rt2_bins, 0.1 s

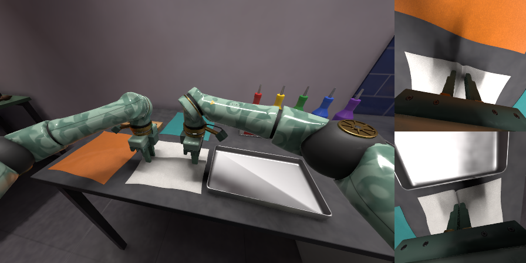R 549 90 884, 0 0 -100, -100 0 0, 2. L 550 271 863, 0 0 -100, 100 0 0, 21. Base. Camera 225 17 1234, 81 16 -56, 20 -98 0

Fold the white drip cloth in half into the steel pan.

0 128 128 128 128 128 128 253 128 128 128 128 128 128 217 128 128 128
